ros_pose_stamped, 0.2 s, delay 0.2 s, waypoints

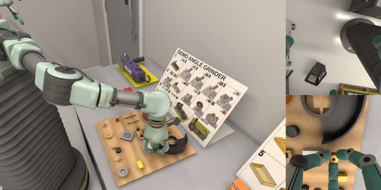R -8 -786 50, 0 -1 -100, -97 -24 0, 12, tips 0 -13 146, 13 7 146, -13 8 146. L 391 226 338, 0 0 -100, 0 -100 0, 142, tips 0 82 147, 71 -41 147, -71 -41 147. Base. Camera -449 -882 663, 75 25 -61, 32 -95 0
right_pose: {position: {x: -0.0083, y: -0.7855, z: 0.0496}, orientation: {x: 0.788, y: -0.616, z: 0.003, w: 0.002}}
right_gripper: {position: 0.0124}
right_thumb: {thumb_x: 0.0000, thumb_y: -0.0130, thumb_z: 0.1465}
right_index: {index_x: 0.0126, index_y: 0.0070, index_z: 0.1459}
right_middle: {middle_x: -0.0132, middle_y: 0.0076, middle_z: 0.1460}
left_pose: {position: {x: 0.3914, y: 0.2262, z: 0.3381}, orientation: {x: 1.000, y: 0.000, z: -0.001, w: 0.000}}
left_gripper: {position: 0.1421}
left_thumb: {thumb_x: 0.0000, thumb_y: 0.0820, thumb_z: 0.1466}
left_index: {index_x: 0.0711, index_y: -0.0410, index_z: 0.1465}
left_middle: {middle_x: -0.0711, middle_y: -0.0410, middle_z: 0.1465}
base: {forward: 0.0000, left: 0.0000, turn_left: 0.000}

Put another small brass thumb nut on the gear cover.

right_pose: {position: {x: -0.0079, y: -0.7859, z: 0.0508}, orientation: {x: 0.788, y: -0.616, z: -0.001, w: -0.001}}
right_gripper: {position: 0.0000}
right_thumb: {thumb_x: 0.0000, thumb_y: -0.0051, thumb_z: 0.1429}
right_index: {index_x: 0.0022, index_y: 0.0007, index_z: 0.1408}
right_middle: {middle_x: -0.0027, middle_y: 0.0020, middle_z: 0.1405}
left_pose: {position: {x: 0.3912, y: 0.2266, z: 0.3384}, orientation: {x: 1.000, y: 0.000, z: -0.001, w: 0.001}}
base: {forward: -0.0002, left: 0.0002, turn_left: 0.001}
